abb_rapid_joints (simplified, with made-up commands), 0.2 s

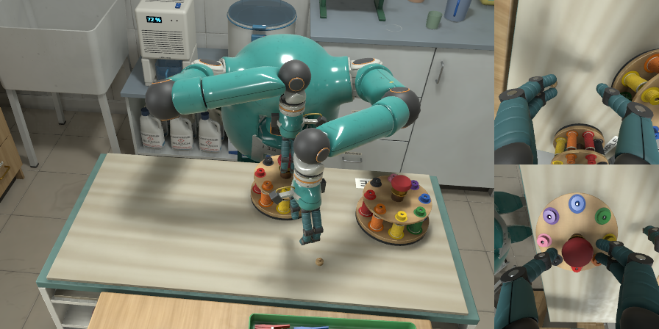R joints 135 49 -66 106 -65 102 -87, 403 -24 140, 0 0 -100, 100 -3 0, 57, tips 0 -38 145, 12 36 146, -12 36 146. L joints 136 34 -84 62 -71 95 -107, 584 -4 89, 0 0 -100, -96 -27 0, 60, tips 0 39 145, 12 -38 146, -12 -38 146. Torso joints 356. Base. Camera 1326 -158 920, -76 3 -65, 3 100 1
T_ROB_R: MoveAbsJ [134.9,49.4,-65.7,106.2,-65.0,101.5,-86.9], v10, fine, tool0;
T_ROB_R: g_MoveTo 57.0;
T_ROB_R: Set_thumb [0.0,-37.7,145.2];
T_ROB_R: Set_index [11.5,36.4,146.4];
T_ROB_R: Set_middle [-11.5,36.4,146.3];
T_ROB_L: MoveAbsJ [136.0,34.4,-84.2,61.7,-70.9,95.1,-107.5], v10, fine, tool0;
T_ROB_L: g_MoveTo 59.6;
T_ROB_L: Set_thumb [0.0,39.0,145.4];
T_ROB_L: Set_index [11.5,-37.7,146.4];
T_ROB_L: Set_middle [-11.5,-37.8,146.5];
Set_torso [356.1];
Set_base [0.0,0.0,0.0];

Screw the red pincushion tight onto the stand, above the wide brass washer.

T_ROB_R: MoveAbsJ [135.0,49.5,-65.9,106.1,-64.8,101.5,-113.6], v10, fine, tool0;
T_ROB_R: g_MoveTo 54.5;
T_ROB_R: Set_thumb [0.0,-34.6,145.2];
T_ROB_R: Set_index [11.5,33.6,146.4];
T_ROB_R: Set_middle [-11.5,33.6,146.3];
T_ROB_L: MoveAbsJ [136.0,34.4,-84.2,61.6,-70.9,95.1,-107.5], v10, fine, tool0;
T_ROB_L: g_MoveTo 60.2;
T_ROB_L: Set_thumb [0.0,39.2,145.4];
T_ROB_L: Set_index [11.5,-38.0,146.3];
T_ROB_L: Set_middle [-11.5,-38.2,146.5];
Set_base [0.0,0.1,0.0];
